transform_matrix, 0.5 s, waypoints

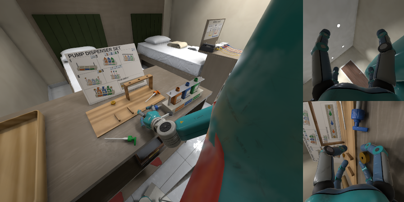R 374 -322 812, 84 -35 -41, -2 75 -66, 45, tips 0 -29 123, 31 0 123, 0 30 123, -29 0 123. L 228 105 1492, -71 -41 57, -59 79 -17, 126, tips 0 73 123, 73 0 123, 0 -73 123, -73 0 123. Base. Head -52 41. Camera 128 -66 1211, 47 -59 -66, -78 -62 0
right matrix: -0.540 -0.015 0.841 0.374 -0.563 0.750 -0.348 -0.322 -0.626 -0.661 -0.414 0.812; gripper: 0.045; thumb: 0.000 -0.029 0.123; index: 0.031 0.000 0.123; middle: 0.000 0.030 0.123; ring: -0.029 0.000 0.123
left matrix: 0.377 -0.590 -0.714 0.228 0.460 0.788 -0.409 0.105 0.804 -0.174 0.568 1.492; gripper: 0.126; thumb: 0.000 0.073 0.123; index: 0.073 0.000 0.123; middle: 0.000 -0.073 0.123; ring: -0.073 0.000 0.123
base: 0.000 0.000 0.000
head: -0.902 0.722

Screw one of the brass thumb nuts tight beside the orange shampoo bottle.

right matrix: -0.674 -0.376 0.637 0.373 -0.654 0.705 -0.276 -0.321 -0.345 -0.602 -0.720 0.833; gripper: 0.036; thumb: 0.000 -0.027 0.123; index: 0.028 0.000 0.123; middle: 0.000 0.029 0.123; ring: -0.027 0.000 0.123
head: -0.900 0.721
